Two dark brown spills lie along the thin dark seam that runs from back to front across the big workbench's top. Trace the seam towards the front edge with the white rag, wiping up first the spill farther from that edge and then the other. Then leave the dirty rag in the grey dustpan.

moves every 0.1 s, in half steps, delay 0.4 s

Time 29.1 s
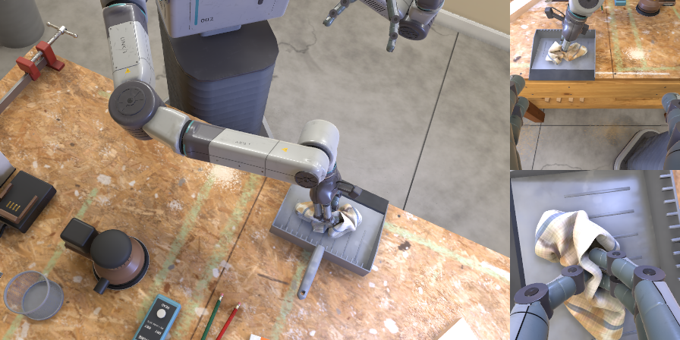C563 R567732338533590470447490415000t500493646i512502648m488504646e457689377 L575669423467562429411504545126t500575645i512426647m488426647e637712486

R498490501t500470500i500530499m500533500
R498488501t500471500i500526500m500528500
R498488501t500484499i500520499
R498484501t500494500i500511500
R495480503
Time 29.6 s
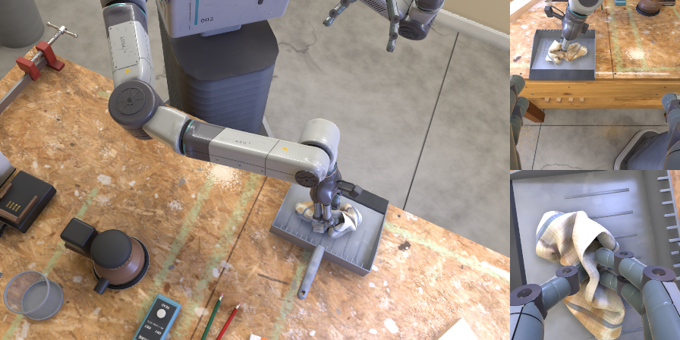C563 R567731338533590470447490415015t500482646i512513647m488516647e457688377 L575669423467562429411504545126t500575645i512426647m488426647e637712486

R487468509i500502500
R480454515
R473436524
R467422531
R463418532
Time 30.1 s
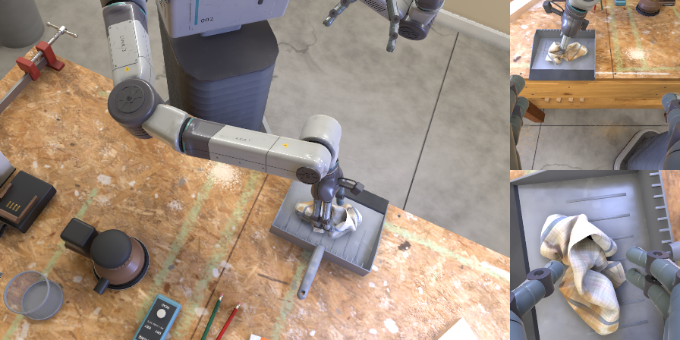C563 R567727338532590470447490415060t500461646i512538647m488538646e457687377 L575669423467562429411504545126t500575645i512426647m488426647e637712486

R463422530
R471434526
R476448521
R486470513
hold
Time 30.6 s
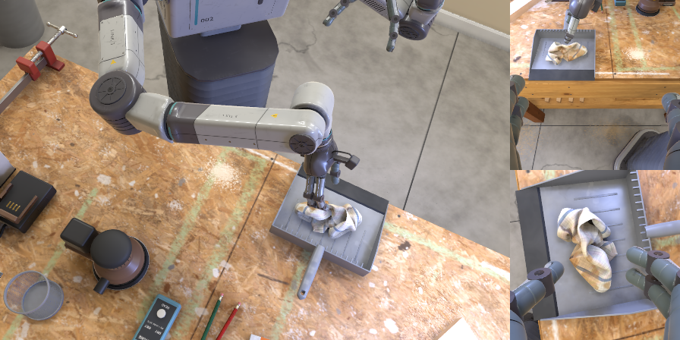C563 R559709345533589469447490416060t500461646i512538647m488538646e450680375 L574669423467562429411504545126t500575645i512426647m488426647e637712486

R498498501
hold
hold
hold
hold
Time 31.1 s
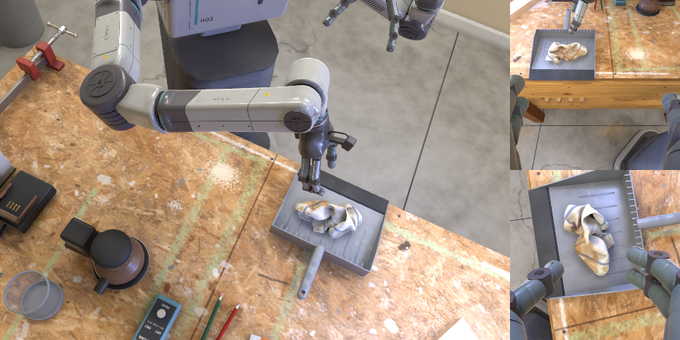C563 R556700349533589470447490416060t500461646i512538647m488538646e447675375 L575669423467562429411504545126t500575645i512426647m488426647e637713486

hold
hold
hold
hold
hold
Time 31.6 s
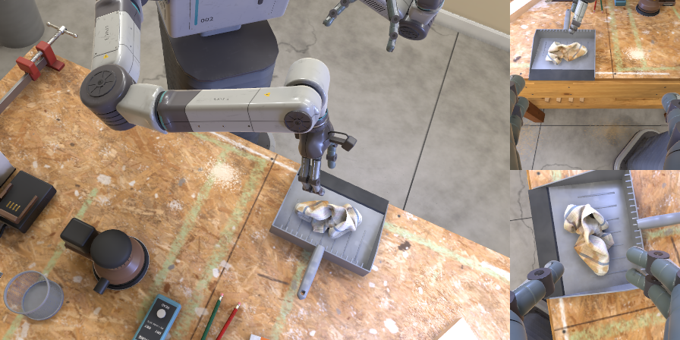C563 R556700349533590470447490415060t500461646i512538647m488538646e447675375 L575669423467562429411504545126t500575645i512426647m488426647e637712486

hold
hold
hold
hold
hold
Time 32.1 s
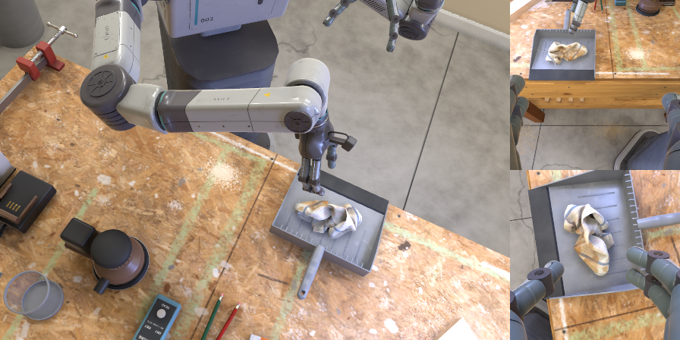C563 R556700349533590470447490415060t500461646i512538647m488538646e447675375 L575669423467562429411504545126t500575645i512426647m488426647e637712486

hold
hold
hold
hold
hold
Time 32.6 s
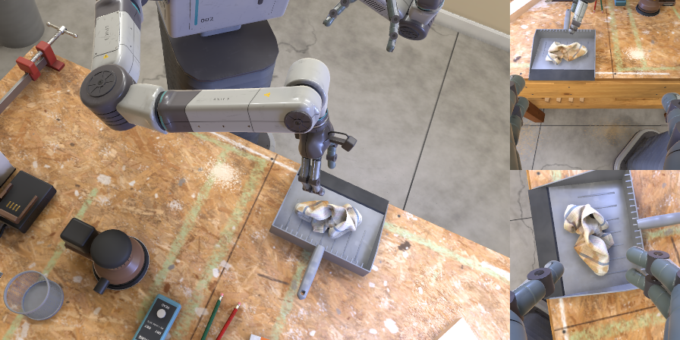C563 R556700349533590470447490415060t500461646i512538647m488538646e447675375 L575669423467562429411504545126t500575645i512426647m488426647e637712486

done
